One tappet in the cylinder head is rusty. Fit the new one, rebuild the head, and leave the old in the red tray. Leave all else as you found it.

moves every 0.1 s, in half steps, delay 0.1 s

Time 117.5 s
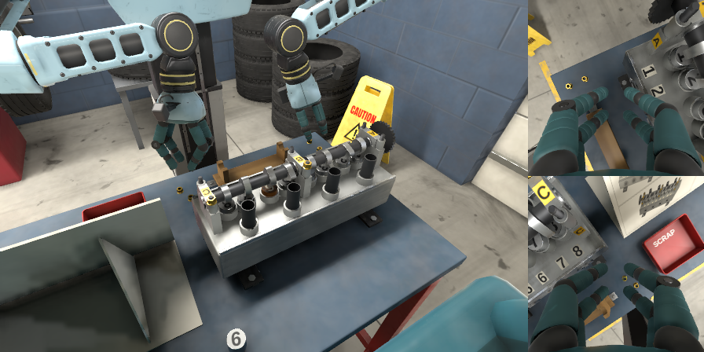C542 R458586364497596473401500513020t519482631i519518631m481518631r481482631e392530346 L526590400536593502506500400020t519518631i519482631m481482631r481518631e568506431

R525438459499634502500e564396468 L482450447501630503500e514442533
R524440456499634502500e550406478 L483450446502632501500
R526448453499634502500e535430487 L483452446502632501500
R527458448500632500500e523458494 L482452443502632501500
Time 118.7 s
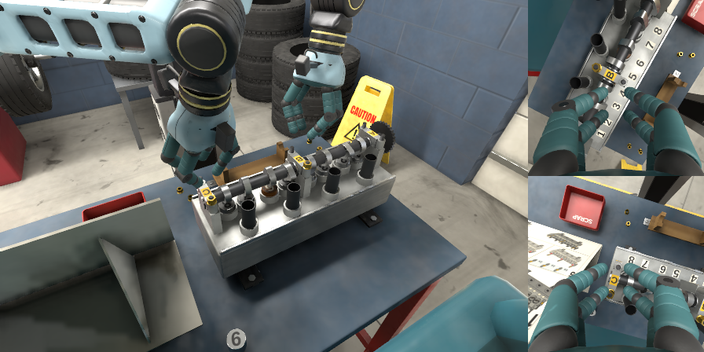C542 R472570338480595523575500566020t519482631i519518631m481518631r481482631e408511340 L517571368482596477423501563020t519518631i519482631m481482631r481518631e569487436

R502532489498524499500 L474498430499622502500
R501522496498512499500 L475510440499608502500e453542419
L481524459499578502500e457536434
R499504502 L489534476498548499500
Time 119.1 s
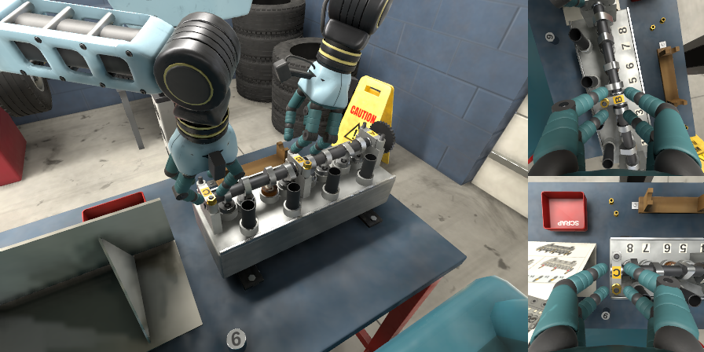C542 R474575334486595526588500548020t519482631i519518631m481518631r481482631e408514341 L513570356471596495481499598020t519518631i519482631m481482631r481518631e563493423

L495532489498524499500
L498522496
L500512500
hold
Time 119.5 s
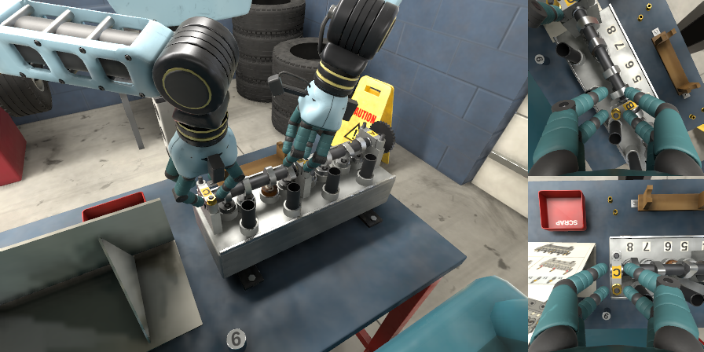C542 R474576334487596526588500547020t519482631i519518631m481518631r481482631e407514341 L511575353471596501503499600020t519518631i519482631m481482631r481518631e559497418

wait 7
R498498503
hold
hold
hold
R499498504500498500500t500505500i500495500m500495500r500505500 L502498504t500495500i500505500m500506500r500495500
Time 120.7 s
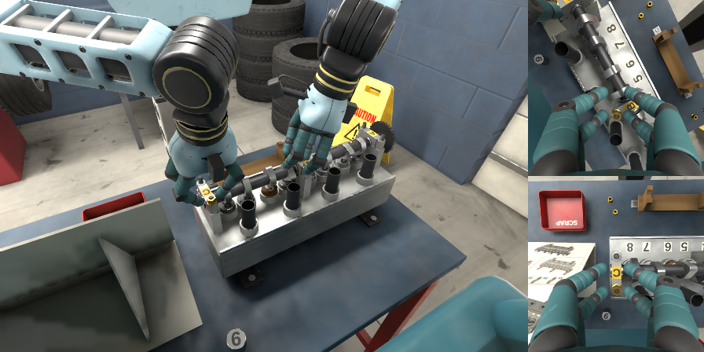C542 R474575335487596526588500547020t519482631i519518631m481518631r481482631e407514341 L512576353471596501503500600020t519518631i519482631m481482631r481518631e559497417

hold
Rt500505500i500495500m500495500r500505500 Lt500495500i500505500r500495500
R501500503500498500500t500505500i500495500m500495500r500505500 Lt500495500i500505500m500505500r500495500
R499500502t500503499i500496498m500495498r500504498 L501500503500498500500t500497499i500503499m500505498r500496498
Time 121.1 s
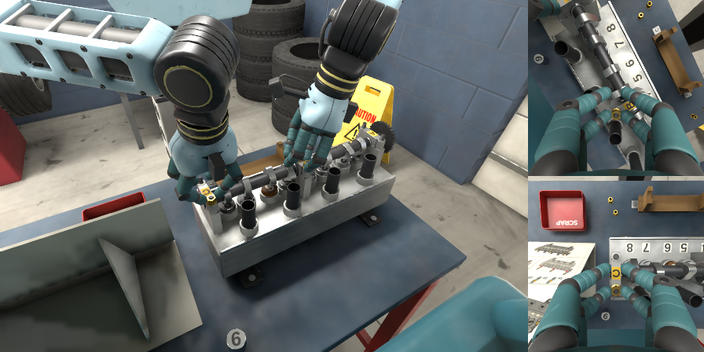C542 R474575335486596526588500548010t519487631i519513631m481514631r481486631e407514341 L512576353471596501503500600010t519513631i519487631m481486631r481514631e559497418

R499500502500498500500t500506497i500489495m500488495r500511495 Lt500494497i500510496m500512495r500489495
R499498502500496500500t500510494i500483491m500481490r500519490 L501500503500496500500t500490495i500516492m500519491r500481491
R499498502500492500500t500511494i500482490m500478488r500522489 L499498502500494500500t500490495i500516491m500521489r500480490
R497498501499482502500t500507497i500490495m500482491r500518492 L500498500500482500500t500491495i500514492m500522488r500478489
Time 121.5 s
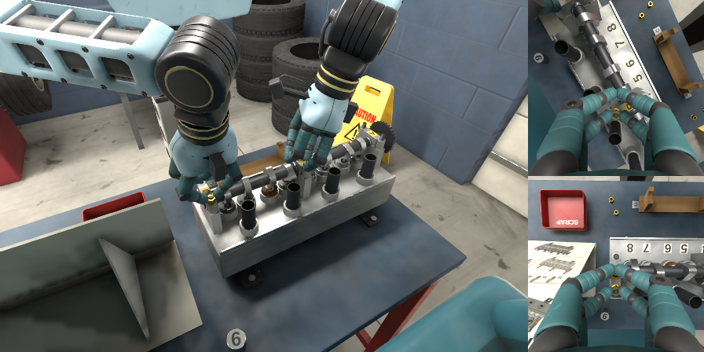C542 R474575335486596526587500549000t519493628i519505627m481511630r481488630e408514341 L512576353471596501501500600000t519507629i519495628m481488631r481512631e559497418

R496500499499470502500t500500501i500499500m500492497r500508497 L500498500500470500500t500497498i500505497m500514493r500487494
R494504498500452500500t500496502i500505502m500502501r500498501 L501498498500454500500t500505502i500494502m500504499r500497499
R492504497500436500500i500505502 L501498496500440500500
R492504495500420500500 L502498494500426500500r500497499e507478512
